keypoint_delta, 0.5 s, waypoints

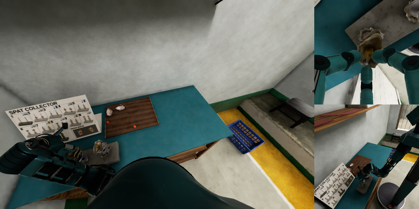R -443 539 151, -7 99 10, 66 12 -74, 20, tips 0 -18 152, 16 9 152, -16 9 152. Base. Camera 746, 0 77 64, 100 0 0

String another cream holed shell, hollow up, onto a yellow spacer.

R510459576500499515505502485t500492500i507504500m493504500 B500500500
